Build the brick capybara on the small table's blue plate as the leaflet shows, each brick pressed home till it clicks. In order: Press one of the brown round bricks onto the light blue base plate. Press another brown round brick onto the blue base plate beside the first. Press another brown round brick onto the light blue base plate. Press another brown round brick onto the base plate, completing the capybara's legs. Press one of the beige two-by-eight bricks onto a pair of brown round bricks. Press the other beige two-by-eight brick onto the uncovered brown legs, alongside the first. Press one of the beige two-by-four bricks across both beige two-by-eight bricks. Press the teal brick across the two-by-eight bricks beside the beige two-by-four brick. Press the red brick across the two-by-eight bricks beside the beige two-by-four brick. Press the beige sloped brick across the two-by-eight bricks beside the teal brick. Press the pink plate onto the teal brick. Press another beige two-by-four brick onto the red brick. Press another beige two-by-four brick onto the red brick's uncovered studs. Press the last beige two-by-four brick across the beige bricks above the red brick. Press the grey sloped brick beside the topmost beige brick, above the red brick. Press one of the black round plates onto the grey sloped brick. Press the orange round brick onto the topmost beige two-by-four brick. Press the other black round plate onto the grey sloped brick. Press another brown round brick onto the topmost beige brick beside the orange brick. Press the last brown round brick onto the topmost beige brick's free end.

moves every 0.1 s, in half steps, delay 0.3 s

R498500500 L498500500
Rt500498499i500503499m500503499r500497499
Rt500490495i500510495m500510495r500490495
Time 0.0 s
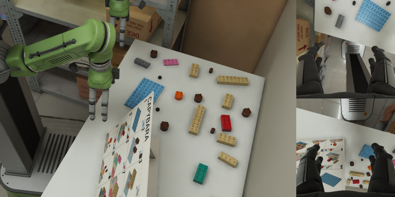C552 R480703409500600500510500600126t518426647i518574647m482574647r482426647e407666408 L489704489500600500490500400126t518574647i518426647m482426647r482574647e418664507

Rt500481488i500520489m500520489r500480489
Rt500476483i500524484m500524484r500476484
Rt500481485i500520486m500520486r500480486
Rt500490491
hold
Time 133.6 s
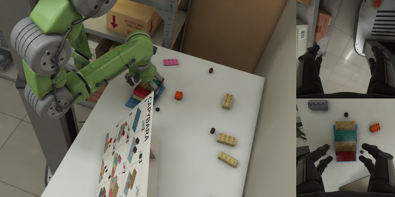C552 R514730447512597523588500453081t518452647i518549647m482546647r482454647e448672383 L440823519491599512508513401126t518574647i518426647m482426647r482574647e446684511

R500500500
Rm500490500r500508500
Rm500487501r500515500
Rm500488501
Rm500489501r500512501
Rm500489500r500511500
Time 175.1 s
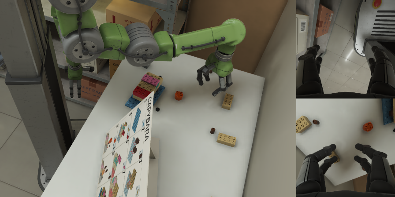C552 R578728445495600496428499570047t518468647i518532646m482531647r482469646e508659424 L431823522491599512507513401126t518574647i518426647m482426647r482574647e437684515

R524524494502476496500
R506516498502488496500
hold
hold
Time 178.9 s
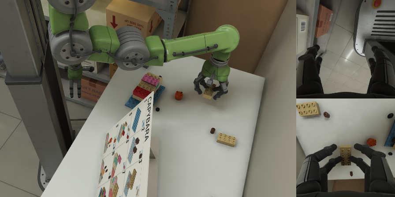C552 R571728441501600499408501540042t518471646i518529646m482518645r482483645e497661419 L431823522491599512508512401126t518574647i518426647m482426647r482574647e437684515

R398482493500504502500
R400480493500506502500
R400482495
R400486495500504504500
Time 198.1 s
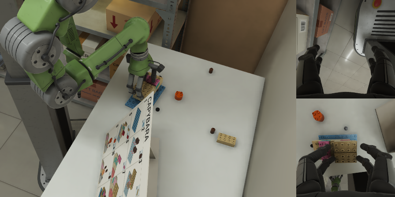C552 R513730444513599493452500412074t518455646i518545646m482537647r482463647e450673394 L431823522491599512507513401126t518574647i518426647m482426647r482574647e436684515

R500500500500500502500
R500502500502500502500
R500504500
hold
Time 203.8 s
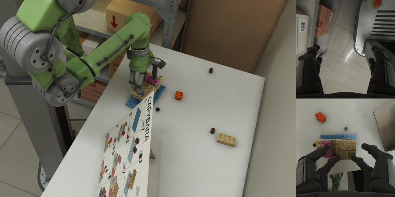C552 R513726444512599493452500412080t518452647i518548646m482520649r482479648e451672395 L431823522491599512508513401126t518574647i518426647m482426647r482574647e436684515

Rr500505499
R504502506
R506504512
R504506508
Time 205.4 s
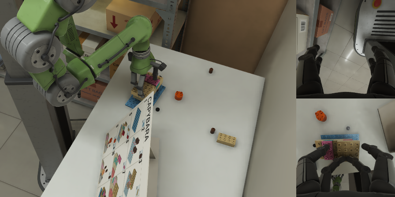C552 R514729445512599495452501412080t518452647i518548646m482507646r482493646e451674396 L431823522492599512508513401126t518574647i518426647m482426647r482574647e436684515

R500510498t500509500i500491500m500523501r500478501
R500492502t500513500i500488500
R500470502t500512500i500488500
R504458498t500511500i500488500m500511502
R524448486500498498500t500504499i500492499m500494498r500506498
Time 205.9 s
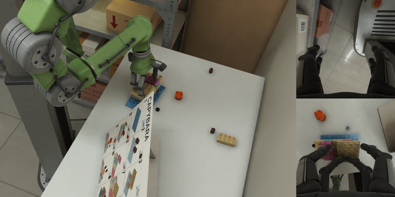C552 R514729445511599494452500412069t518458647i518543646m482513644r482488643e452674396 L431823522491599512507513401126t518574647i518426647m482426647r482574647e436684515

R546446473498496498500t500501500i500499500m500501500r500499500
R570458461498494496500t500501500i500499500m500501500r500499500
R587476453498494496500i500498501m500505501r500495501
R595488449496494496500t500502500
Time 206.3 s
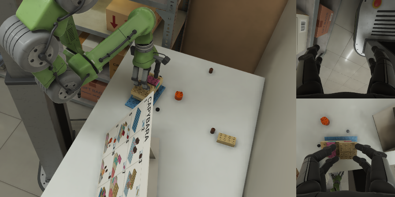C552 R517719443513599494453500412045t518469646i518531646m482525646r482475646e452672397 L431823522491599512508513401126t518574647i518426647m482426647r482574647e436684515

R595494447496494496500i500498500
R595496447498494496500
R595496447498494494500
R595496447496494494500
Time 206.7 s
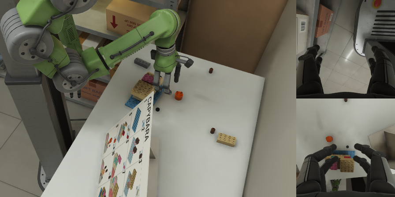C552 R536714433515599493457500410043t518470646i518529647m482529646r482471647e458671406 L431823522491599512508513401126t518574647i518426647m482426647r482574647e436684515

R595496447496494494500
R595496447498494494500
R593496447498494494500
R593496449498494494500
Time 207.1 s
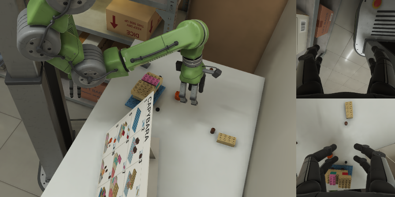C552 R557713422518598492461500408042t518470646i518529646m482529647r482471647e471671411 L431823522491599512508513401126t518574647i518426647m482426647r482574647e436684515

R593498449498494494500
R589502451498494494500
R581508455
R556518469500496496500
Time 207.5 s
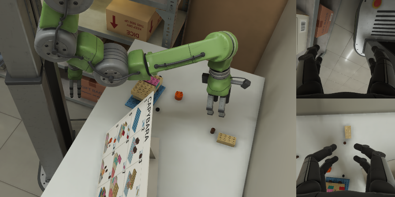C552 R577713410521597492465500406042t518470646i518529646m482529647r482471647e487669412 L431823522491599512508513401126t518574647i518426647m482426647r482574647e436684515

R530522484
R512514496
R502504500
hold
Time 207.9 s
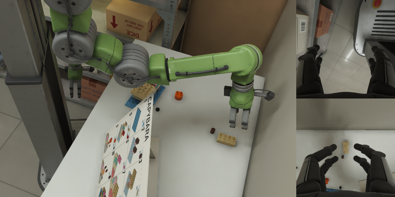C552 R592715401523597492468500405042t518470646i518529646m482529647r482471647e501667409 L431823522491599512507513401126t518574647i518426647m482426647r482574647e436684515

hold
hold
hold
Re496492500
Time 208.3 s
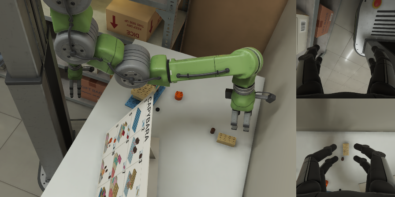C552 R593717401524597492468500405042t518470646i518529646m482529647r482471647e502667409 L431823522491599512508513401126t518574647i518426647m482426647r482574647e436684515

Re496478500
Re494470500
Re494466500 Le496500500
Re496464500
Re496462500
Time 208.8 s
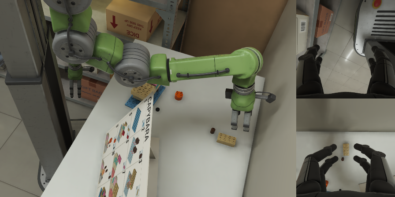C552 R593717401524597492468500405042t518470646i518529646m482529647r482471647e502665409 L431823522491599512507513401126t518574647i518426647m482426647r482574647e437684515

Re498460500 Le498500500
Re498458500
Re500458500
Re502456500 Le498500500
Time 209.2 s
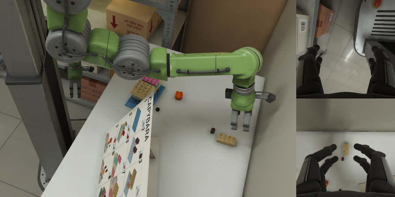C552 R593717401524597492468500405042t518470646i518529646m482529647r482471647e501657409 L431823522491599512507513401126t518574647i518426647m482426647r482574647e437684515

Re502464500
R498498500
hold
hold
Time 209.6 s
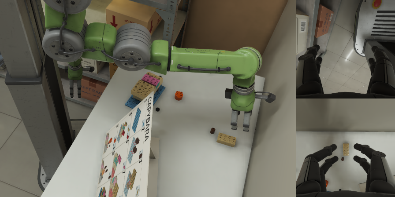C552 R593717401524597492468500405042t518470646i518529646m482529647r482471647e502648409 L431823522491599512507513401126t518574647i518426647m482426647r482574647e437684515

R498514500
R498528500e498524500
R498540498498500498500
R498544498
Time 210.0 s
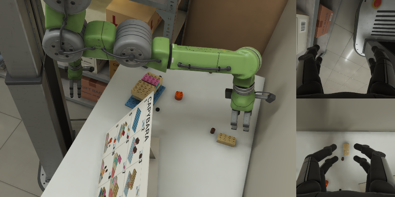C552 R593717401524597492468500405042t518470646i518529646m482529647r482471647e502646409 L431823522491599512507513401126t518574647i518426647m482426647r482574647e437684515

R498546500
R500548500
R498548500
R498546498
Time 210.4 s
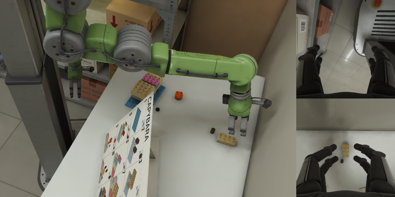C552 R593725401524597491468500405042t518470646i518529646m482529647r482471647e502650409 L431823522491599512508513401126t518574647i518426647m482426647r482574647e436684515

R498548498
R498546500
R498540500
R498530500
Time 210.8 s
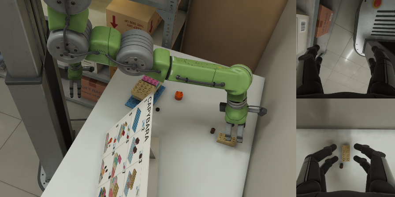C552 R593736401524597491468499405042t518470646i518529646m482529647r482471647e504654409 L431823522491599512507513401126t518574647i518426647m482426647r482574647e436684515

R498516500
hold
hold
hold
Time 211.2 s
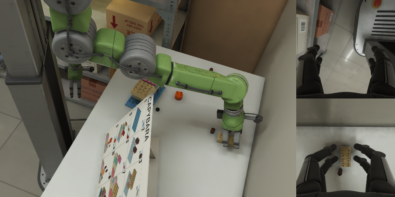C552 R593745401524597491468499405042t518470646i518529646m482529647r482471647e506657409 L431823522491599512507513401126t518574647i518426647m482426647r482574647e436684515

hold
hold
R496498500
hold
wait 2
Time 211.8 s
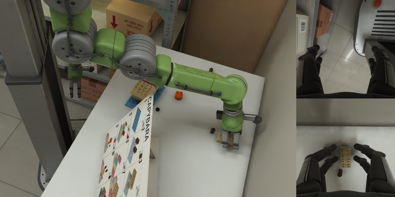C552 R593745401525597491468500405042t518470646i518529646m482529647r482471647e506658409 L431823522491599512507513401126t518574647i518426647m482426647r482574647e436684515

Rm500493502r500507502
Rm500484496r500516496
hold
Rm500484495r500516495
Rm500485494r500515494
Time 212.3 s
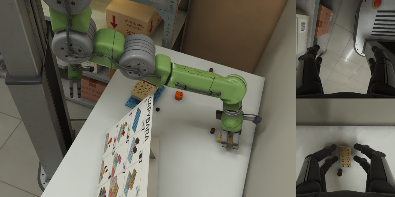C552 R593745401525597491468500405042t518470646i518529646m482529647r482472647e505658409 L431823522491599512508513401126t518574647i518426647m482426647r482574647e436684515

hold
hold
hold
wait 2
R500482500
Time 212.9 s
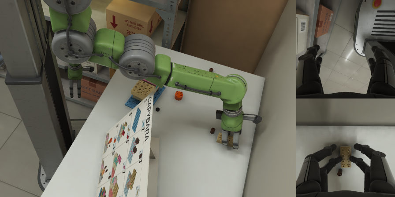C552 R593745401525597491468500405042t518470646i518529646m482518645r482483645e505658409 L431823522491599512507513401126t518574647i518426647m482426647r482574647e436684515

R500460500
R498434500
R496416500
R498408500
R498410500e492464500
